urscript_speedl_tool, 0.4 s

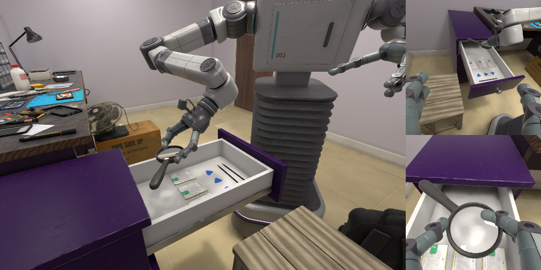R -97 269 487, -66 65 -39, -57 -7 82, 61, tips 0 -45 145, 12 18 143, -12 48 147. L 371 78 475, -85 52 -12, -21 -11 97, 126, tips 0 75 145, 12 -74 147, -12 -74 147. Camera 423, -1 42 91, 100 3 0

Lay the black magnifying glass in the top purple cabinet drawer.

speedl(in_tool([-0.101, -0.008, 0.190, 0.00, 0.00, 0.00]), a=5) # right
rq_move(162) # right
set_thumb([0.000, 0.000, 0.000]) # right
set_index([0.000, 0.000, 0.000]) # right
set_middle([0.000, 0.000, 0.000]) # right
speedl(in_tool([-0.001, -0.001, -0.001, 0.00, 0.00, 0.00]), a=5) # left
rq_move(0) # left
set_thumb([0.000, 0.000, 0.000]) # left
set_index([0.000, 0.000, 0.000]) # left
set_middle([0.000, 0.000, 0.000]) # left
